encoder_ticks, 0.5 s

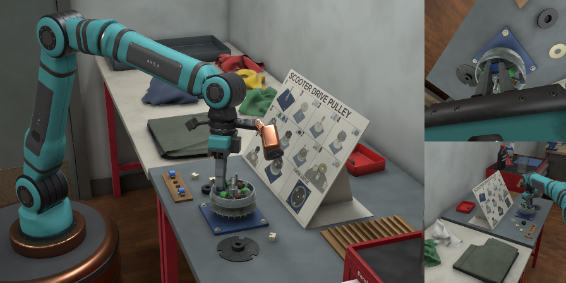R joints 25 15 86 -11 75 -20, 736 -359 97, -2 -20 -98, 4 98 -20, 15. Base. Camera 942 -1606 786, -16 89 -42, 98 17 -1
2331,2219,3029,1921,2899,1822,15,0,0,2048

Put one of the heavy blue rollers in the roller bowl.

2349,2230,3016,1986,2924,1787,0,0,0,2048
